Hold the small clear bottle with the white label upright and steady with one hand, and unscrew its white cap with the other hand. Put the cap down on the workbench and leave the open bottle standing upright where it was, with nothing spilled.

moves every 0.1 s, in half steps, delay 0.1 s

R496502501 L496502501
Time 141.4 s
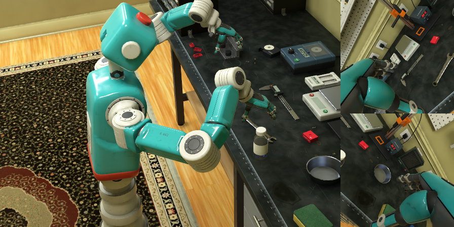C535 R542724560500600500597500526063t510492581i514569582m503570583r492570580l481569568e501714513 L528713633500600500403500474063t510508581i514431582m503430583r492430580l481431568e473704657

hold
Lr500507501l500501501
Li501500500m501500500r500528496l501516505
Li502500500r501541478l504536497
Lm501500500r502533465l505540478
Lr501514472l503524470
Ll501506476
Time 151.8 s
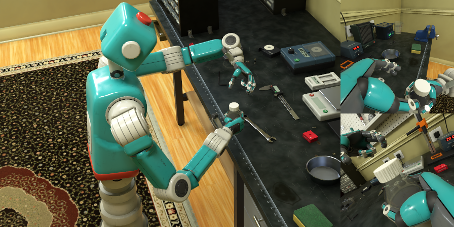C535 R530762618492504600599494509013t512516579i514541580m503536580r492540579l482550572e481768541 L535742623463560429412500547049t510499582i515439583m504440583r494474544l486475539e481729649

L484522474
L477534463
L471542453
L474540455
L479532463
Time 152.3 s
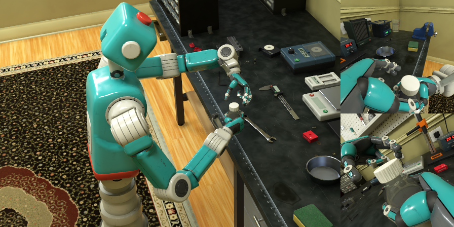C535 R530762618492504600599494509013t511516579i514541580m502536580r492540579l482550572e481768541 L531749615463560429412500547049t510499582i515439583m504440583r494474544l486475539e477736651

L485520476
L490512485
L493508491
hold
hold
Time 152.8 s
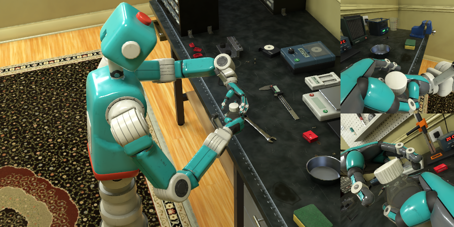C535 R530762618492504600599494509013t510515579i513540580m502536580r492540579l482550572e481768541 L529753610463560429412500547049t510499582i515439583m504440583r493474543l486475539e474741651

Rt504539478i500482493m501490495
hold
Lt500495500i500503500m500505500
hold
Li500503500m500505500
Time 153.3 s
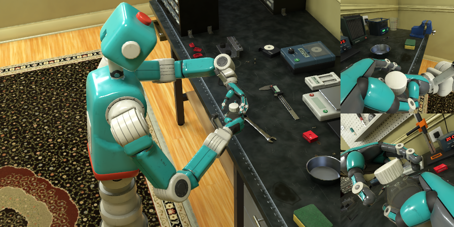C535 R530762618492504600599494509013t510515579i512541580m502536581r492540579l481550572e481768541 L529753610463560429412500547045t510496582i515441583m504442583r493474544l486475539e474741651

Lt500496500i500503500m500505500
Lt500496500i500504500m500505500
Lt500496500m500505500
Lt500496500i500504500m500505500
Lt500496500i500504500m500505500
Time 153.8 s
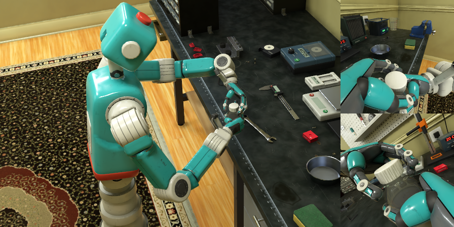C535 R530762618492504600599494509013t510515579i512541580m502536581r492540579l481550572e481768541 L529753610463560429412500547033t510490582i515446583m504450583r493474544l486475539e474741651

Lt500496500i500505500m500505500
Lt500496500i500506500m500505500
Lt500495500i500506500m501500500
Lt500495500i500506500
Lt500495500i500506500
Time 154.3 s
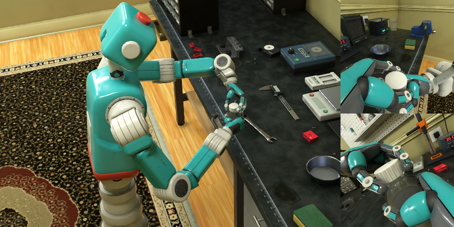C535 R530762618492504600599494508013t510515579i512541580m502536581r492540579l481550572e481768541 L529753610463560429412500547020t510484582i515454583m504453583r493474543l486475539e474741651

Lt500495500i500502500
Lt500489497i499507498m499507498
Lt503470484i497518493m499517493r500500498l501499499
Lt507461468i496525486m498523487l501500498
Lt504467478i498520491m498517491r500500498l501500498
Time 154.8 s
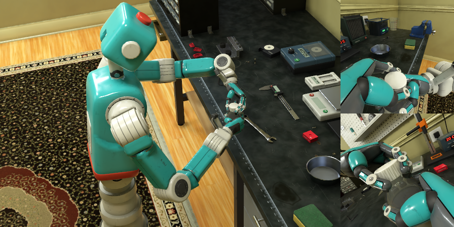C535 R530762618492504600599494509013t510515579i512541580m502536581r492540579l481550572e481768541 L529754610463560429412500547012t512479582i514458582m505457582r493473542l486474539e474741651

L498500498502498500500t504466474i498520490m498517490r500500499
L498500498502494500500t504464470i497520490m496517489r500499499l500500498
L498500498500488500500t505462464i496520488m496519487
L498498500500480500500t505463465i496521488
L498500500502470500500l500500499e477496523
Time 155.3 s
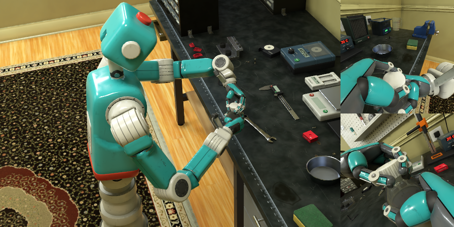C535 R530762618491504600599495509013t510515579i512541580m502535581r492539579l481549572e481768541 L529754610467560427409500542007t514477580i516462581m505459581r493470540l486475536e473741652

L498500500502460500500t504464467i496520489
L498500500502452500500
Rm501492496r501493497l500498500 L498500500502446502500
L498502500500444502500t503463466i496517490r500501499l500499499
L498502500500442500500
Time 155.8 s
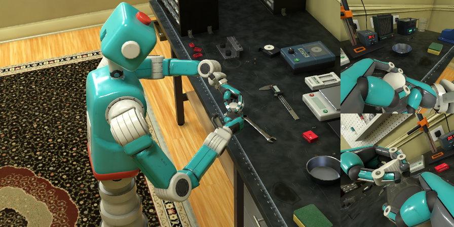C535 R530762618490504599599495510012t510515579i512540580m503534580r492538578l481549572e481767541 L530754609495561421400500506006t514478580i516463581m505461582r493468541l486474535e465741659

L498500500502442500500
R501500496 L498500500502442500500
L498500502500442500500
L498500502500442500500
L498500500500442500500
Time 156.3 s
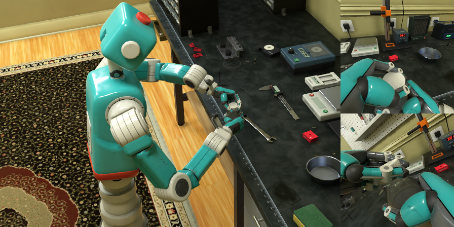C535 R530762618491504599599494509012t509515579i512540580m503535580r492539578l481549572e481767541 L531753610533560427409500459005t513477580i516463581m506461582r493468541l486474534e461744660

L498500500500440500500
L498500500500442500500t503463467l500499500
L498500500502442500500
L496500501502450500500
L494500501500464500500
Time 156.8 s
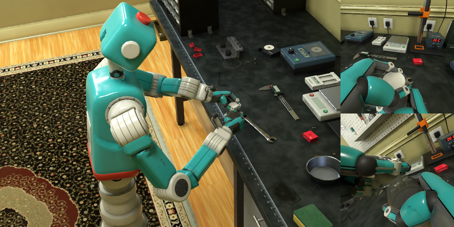C535 R530762618491504600599494509012t509515579i512540580m503535580r492539578l481549572e481767541 L532753610563560451439500421005t513477580i516463581m505461582r493468540l486473534e465753650

L494500501500478500500
hold
Rt506540478i501483493m501493497l500497500 Li496517491m497518485l500500499
hold
hold
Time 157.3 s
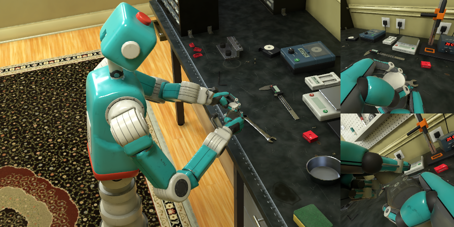C535 R530762618491505600599494509013t509514579i513540580m504535581r492539578l481549572e481768541 L532753610569560459449500414005t513477580i516463581m506461582r493468540l486473534e467755645

Lt499476487i498509497m498510494r500501500
L496500503t501500500i500501500m500501500r500500501l500500501
Lt500502500i500498500m500498500r500499500
Lt500503500i500497500m500496500r500500499
Rt507540477i500484494 Lt499510500i501490500m500488499r500502501l500501501
